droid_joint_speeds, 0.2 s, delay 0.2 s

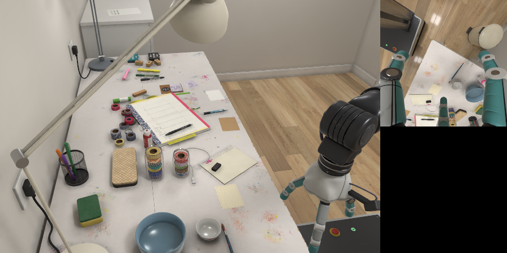R joints -116 100 75 0 -90 26, -216 555 237, 0 0 -100, 0 100 0, 142, tips 0 -82 147, 71 41 147, -71 41 147. Torso joints 754. Camera -618 906 802, 80 -14 -58, -17 -99 0

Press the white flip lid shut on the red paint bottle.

[0.00, 0.000, 0.000, 0.00, 0.00, 0.00, 0.19, 0.000, 0.098, 0.030, -0.020, -0.011, 0.003, 0.085, -0.048, 0.026, 0.000]
